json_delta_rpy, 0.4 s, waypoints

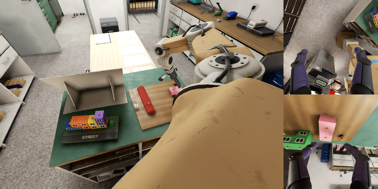R 209 -705 98, -27 -42 -87, 84 -55 0, 73, tips 0 -45 146, 0 45 147. L 382 425 629, 0 0 -100, 0 -100 0, 126, tips 0 75 146, 0 -74 147. Base. Head -56 49. Camera 59 -67 665, 37 -55 -75, -83 -56 0

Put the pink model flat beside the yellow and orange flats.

{"right": {"position": {"x": -12.3, "y": 3.1, "z": -16.3}, "rotation": {"roll": 0.0, "pitch": 0.2, "yaw": -6.9}, "index": {"index_x": 0.0, "index_y": -0.1, "index_z": 0.1}}, "left": {"position": {"x": -0.3, "y": 0.6, "z": 0.1}, "rotation": {"roll": 0.0, "pitch": 0.1, "yaw": 0.0}}, "base": {"forward": 0.5, "left": 0.4, "turn_left": 0.0}, "head": {"pan": 0.4, "tilt": 0.0}}
